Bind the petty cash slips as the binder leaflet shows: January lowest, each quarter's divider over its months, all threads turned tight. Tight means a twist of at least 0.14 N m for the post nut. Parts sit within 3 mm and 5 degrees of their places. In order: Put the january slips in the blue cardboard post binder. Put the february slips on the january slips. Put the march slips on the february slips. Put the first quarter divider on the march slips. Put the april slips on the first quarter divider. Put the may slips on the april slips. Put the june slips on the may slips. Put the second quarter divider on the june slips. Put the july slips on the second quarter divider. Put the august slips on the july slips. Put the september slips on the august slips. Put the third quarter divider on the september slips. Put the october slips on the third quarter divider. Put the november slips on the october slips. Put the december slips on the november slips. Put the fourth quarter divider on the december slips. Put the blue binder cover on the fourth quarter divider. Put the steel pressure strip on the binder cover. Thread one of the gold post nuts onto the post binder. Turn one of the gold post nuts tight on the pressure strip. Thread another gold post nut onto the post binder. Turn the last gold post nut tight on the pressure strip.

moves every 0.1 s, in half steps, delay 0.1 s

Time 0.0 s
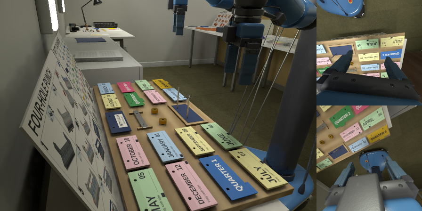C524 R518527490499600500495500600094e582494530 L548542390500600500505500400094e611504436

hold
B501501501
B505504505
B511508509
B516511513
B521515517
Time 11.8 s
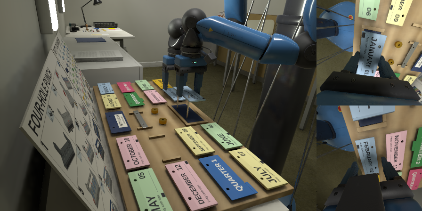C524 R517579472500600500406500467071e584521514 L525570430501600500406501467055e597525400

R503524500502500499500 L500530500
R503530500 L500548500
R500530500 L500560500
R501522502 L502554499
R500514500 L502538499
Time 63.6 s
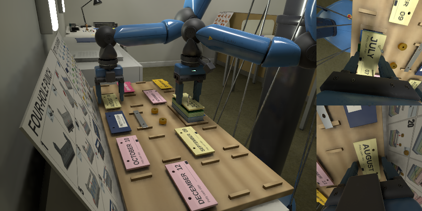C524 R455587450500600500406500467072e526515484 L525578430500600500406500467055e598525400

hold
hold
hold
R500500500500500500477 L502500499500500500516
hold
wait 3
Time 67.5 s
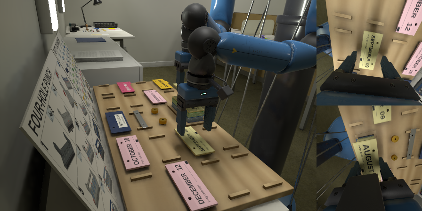C524 R525568430500600500406500467055e562525499 L524579385500600500406500467071e603525400

R500514500
R500508500
hold
R500500500
hold
R500502500 L500502500
R500512500 L500512500
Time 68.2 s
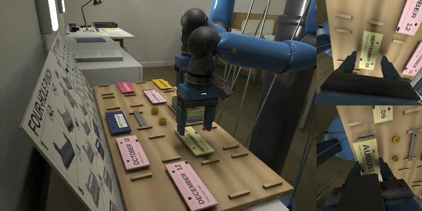C524 R525570430500600500406500467055e562525499 L524579385500600500406500467071e603525400

R500524500 L500522500
R501526502 L500530500
R501524502 L500532500
R500518500 L500524500
R500510500 L500514500
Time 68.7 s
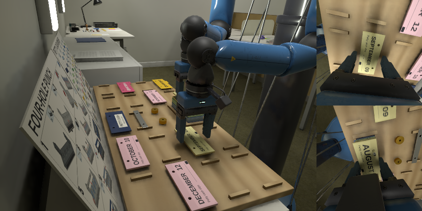C524 R525576430500600500406500467055e563525500 L524586385500600500406500467071e602525400

hold
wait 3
R500500500
R500500500500500500516 L500500500500500500478
hold
hold
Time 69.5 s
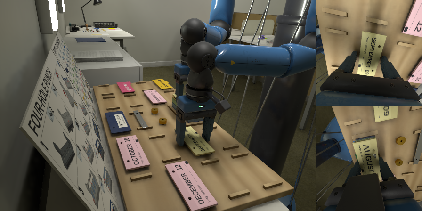C524 R525577430500600500406500467055e563525500 L524588385500600500406500467071e603525400

hold
hold
hold
hold
hold
R500496500 L500494500500500500493
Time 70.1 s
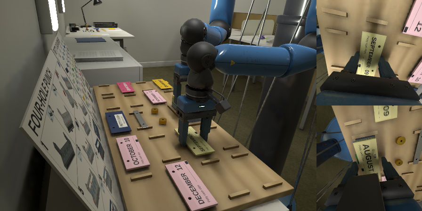C524 R525577430500600500406500467071e563525500 L524588385500600500406500467055e602525400

R500484500 L501480502500500500504
R499466506 L501458504
R497440518 L500428513
R490436539 L500412528
R481460566 L500420554
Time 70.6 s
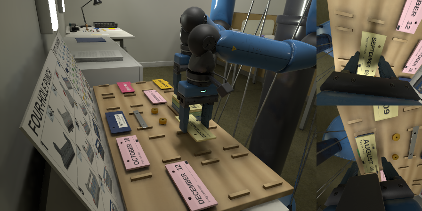C524 R524567433500600499406500467071e563525501 L524575387499600500406499467055e603525400

R476488586 L500438577
R475504594 L499462592
R473514595 L501484601
R474520592 L501496604
R475524591 L502500598
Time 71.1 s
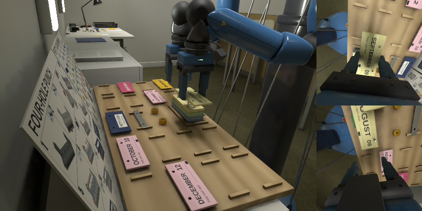C524 R518566457501600499406500467071e573524511 L524564411500600499406499467055e602525399

R474526592 L500504584
R473528591 L500506564
R474528590 L501506543
R475528591 L500504526
R474528592 L500502516
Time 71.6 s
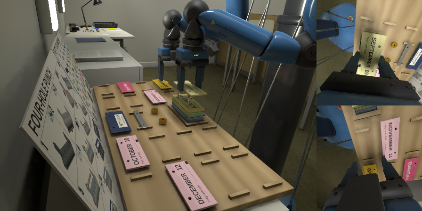C524 R511573482501600499406500467071e585522510 L525565429500600500406500467055e598525400

R476526586 L499500508
R481522569
R485516552
R489510534
R494506518501500502500
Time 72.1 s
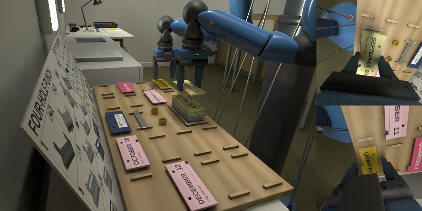C524 R507579501501600499406500467071e586522501 L525565430500600500406500467055e597525401

R498502507
hold
R501500502
hold
R500500500 L500502500
L500506500
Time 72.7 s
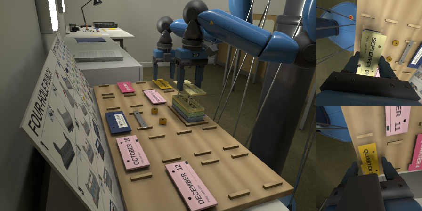C524 R506579503500600500406500467071e586522501 L525565430500600500406500467055e597525401

L500512500
L500516500
L502516499
L502516499
L500512500
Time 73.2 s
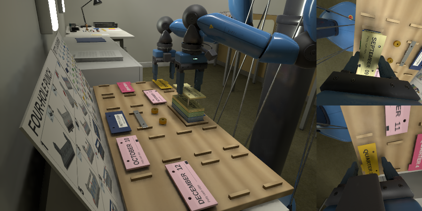C524 R506579503500600500406500467071e586522501 L525568430500600500406500467055e597525400

L501506502
hold
L500500500
hold
R500504500 L500504500
R500516500500498500500 L500512500
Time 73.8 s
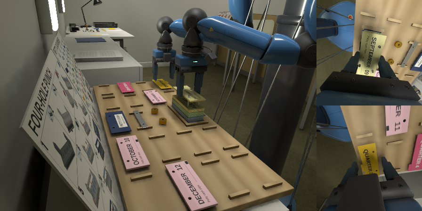C524 R506579503500600500406500467071e586522501 L525570430500600500406500467055e598525400

R500526500 L500520500
R502532499 L500522500
R502530499 L500518500
R500522500 L502512499
R500512500 L500506500
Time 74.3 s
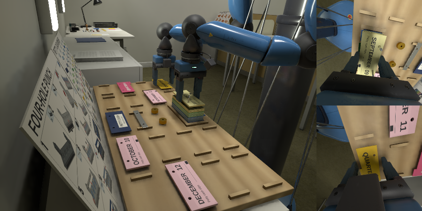C524 R506586502500600500406500466071e586522501 L525575430500600500406500467055e598525400

L500502500
hold
hold
R501500502500500500478 L500500500500500500516
hold
hold
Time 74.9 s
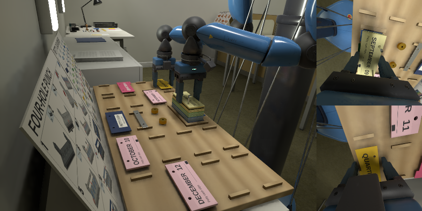C524 R506588503500600500406500466070e586522501 L525576430500600500406500467055e599525400

hold
hold
hold
R500494500500500500493 L500494500
R500480500500500500504 L500484500
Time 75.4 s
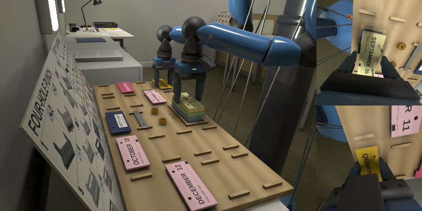C524 R506588503500600500406500466055e586522501 L525576430500600500406500467071e598525400

R502460493 L497468492
R505434481 L484444477
R510420464 L468438454
R517428441 L452466431
R522446421 L443496415
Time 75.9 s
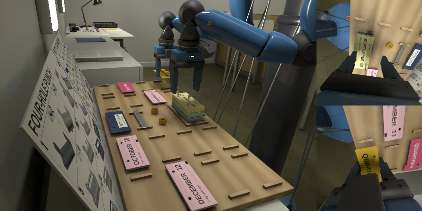C524 R508572497499600500406499466055e587522502 L520564423500600500406500467071e595525401

R526462410 L439512410
R527474405 L440520412
R528484404 L442526414
R528490404 L442530414
R527496402 L440530415
